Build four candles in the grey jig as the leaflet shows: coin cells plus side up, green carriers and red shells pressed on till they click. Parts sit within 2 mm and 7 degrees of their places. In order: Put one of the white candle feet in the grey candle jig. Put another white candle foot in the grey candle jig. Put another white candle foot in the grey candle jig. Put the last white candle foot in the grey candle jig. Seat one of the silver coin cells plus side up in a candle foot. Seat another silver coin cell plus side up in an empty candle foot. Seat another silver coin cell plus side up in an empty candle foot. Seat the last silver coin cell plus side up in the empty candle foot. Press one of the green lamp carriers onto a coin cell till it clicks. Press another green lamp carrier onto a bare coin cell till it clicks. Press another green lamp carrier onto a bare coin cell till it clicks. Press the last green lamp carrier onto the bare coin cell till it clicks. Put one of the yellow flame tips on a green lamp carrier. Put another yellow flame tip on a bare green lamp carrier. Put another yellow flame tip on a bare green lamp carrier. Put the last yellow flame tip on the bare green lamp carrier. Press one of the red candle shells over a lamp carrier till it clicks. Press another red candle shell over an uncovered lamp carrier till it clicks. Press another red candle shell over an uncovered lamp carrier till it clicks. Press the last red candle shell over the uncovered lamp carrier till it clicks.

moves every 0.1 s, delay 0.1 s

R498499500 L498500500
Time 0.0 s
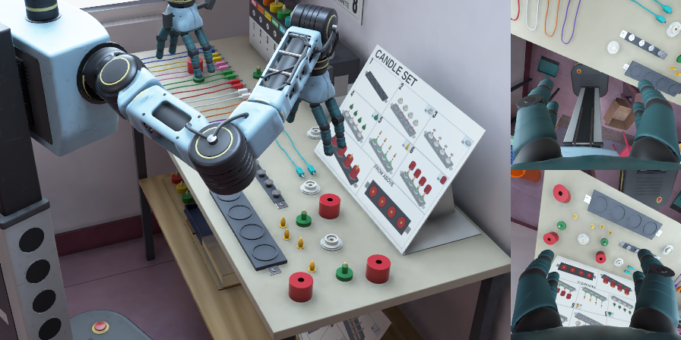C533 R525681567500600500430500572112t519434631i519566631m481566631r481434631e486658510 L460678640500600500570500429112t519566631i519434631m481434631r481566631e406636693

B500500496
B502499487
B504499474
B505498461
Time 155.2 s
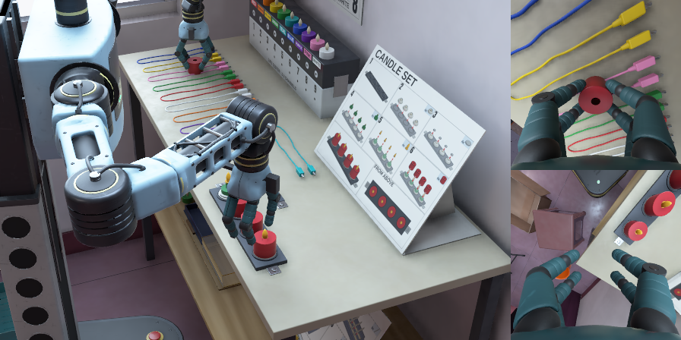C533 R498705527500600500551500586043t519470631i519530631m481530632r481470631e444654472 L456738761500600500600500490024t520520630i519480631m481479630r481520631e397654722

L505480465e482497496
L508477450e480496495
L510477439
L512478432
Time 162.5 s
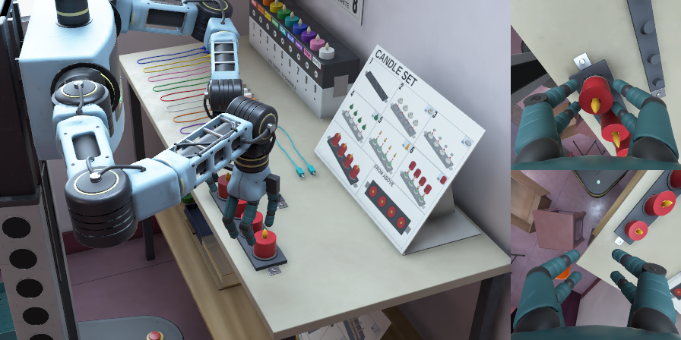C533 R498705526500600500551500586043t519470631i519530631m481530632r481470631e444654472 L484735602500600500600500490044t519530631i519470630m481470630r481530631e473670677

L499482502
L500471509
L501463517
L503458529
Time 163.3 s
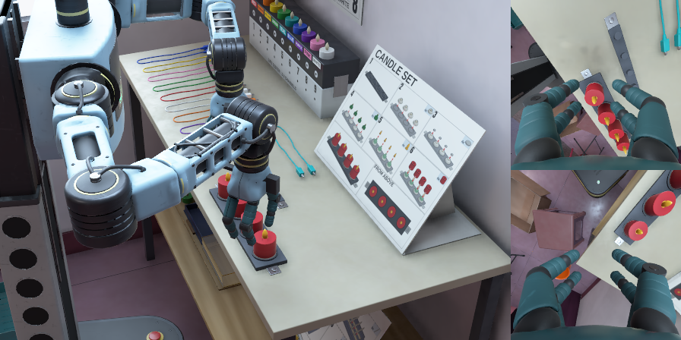C533 R498705526500600500551500586043t519470631i519530631m481530632r481470631e444654472 L487714617501600499600499490044t519530631i519470630m481470630r481530631e467659692

L506462554
L507464556
L507466557
L507471557
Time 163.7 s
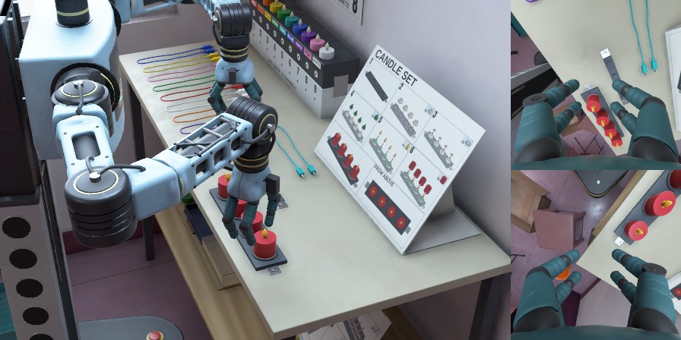C533 R498705526500600500551500586043t519470631i519530631m481530632r481470631e444654472 L489702634501600499600499490044t519530631i519470630m481470630r481530631e458655704

L506477554
L505488546
L503497535
L502502522
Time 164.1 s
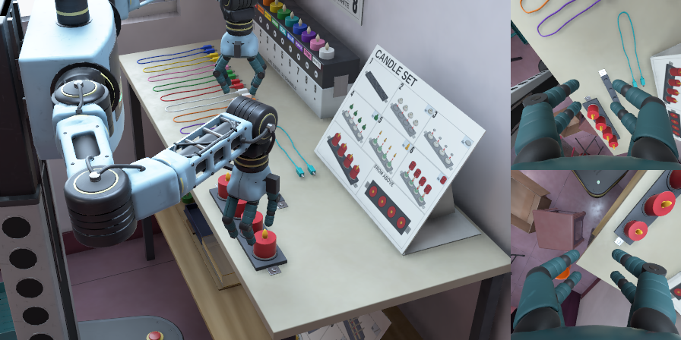C533 R498705526500600500551500586043t519470631i519530631m481530632r481470631e444654472 L491697649500600499600500490044t519530631i519470630m481470630r481530631e448653712

hold
hold
hold
hold
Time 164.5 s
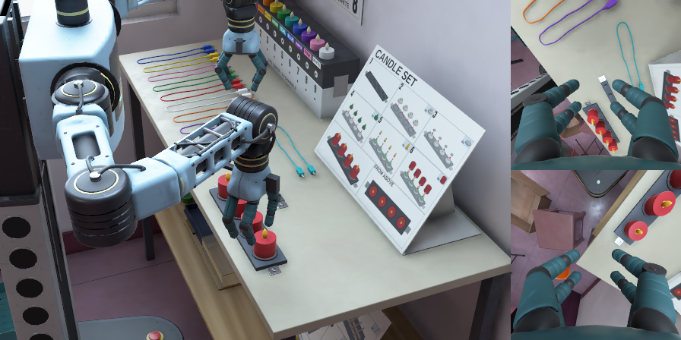C533 R498705526500600500551500586043t519470631i519530631m481530632r481470631e444654472 L492698652500600500600500490044t519530631i519470630m481470630r481530631e446653713

hold
hold
hold
hold
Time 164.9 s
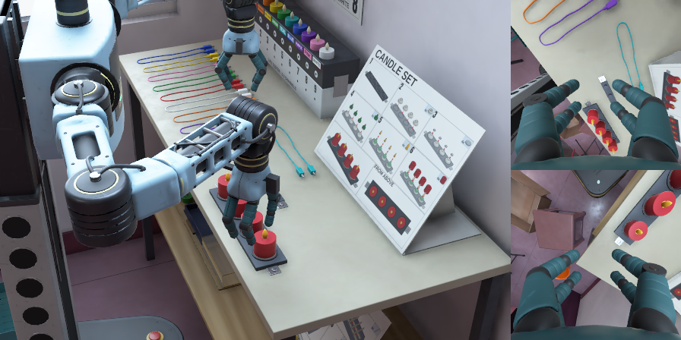C533 R498705526500600500551500586043t519470631i519530631m481530632r481470631e444654472 L492698652500600500600500490044t519530631i519470630m481470630r481530631e446653713

hold
hold
hold
hold
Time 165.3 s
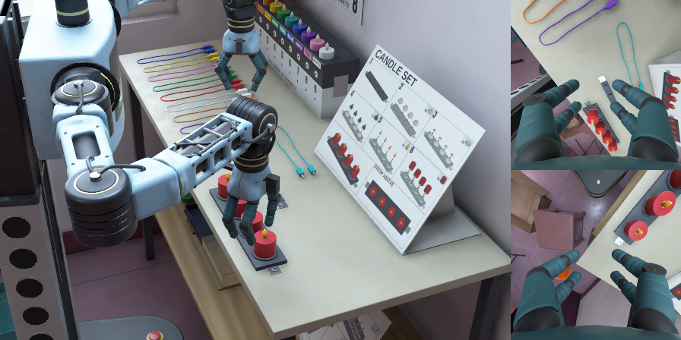C533 R498705526500600500551500586043t519470631i519530631m481530632r481470631e444654472 L492698652500600500600500490044t519530631i519470630m481470630r481530631e446653713

done
